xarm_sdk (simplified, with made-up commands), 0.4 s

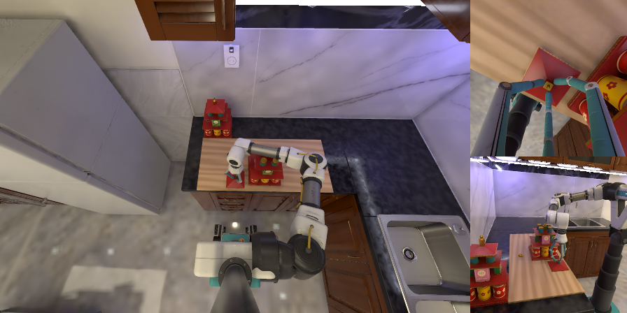R 446 5 53, -1 1 -100, 1 -100 -1, 24, tips 0 -16 200, 17 10 199, -17 10 199. Base. Camera 42 -4 1130, 46 1 -89, 2 -100 0
arm.set_servo_cartesian([446.2, 5.4, 52.7, -179.7, 0.3, 0.5])
arm.set_gripper_position(119)
arm.move_thumb(0.0, -16.3, 199.9)
arm.move_index(17.1, 10.0, 199.4)
arm.move_middle(-17.0, 9.9, 199.3)
base.move(0.0, 0.0, 0.0)

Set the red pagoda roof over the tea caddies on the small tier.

arm.set_servo_cartesian([446.3, 5.5, 49.6, -179.6, 0.3, 0.4])
arm.set_gripper_position(75)
arm.move_thumb(0.0, -11.3, 199.1)
arm.move_index(13.1, 7.0, 199.4)
arm.move_middle(-11.3, 7.0, 199.3)
base.move(0.0, 0.1, 0.0)
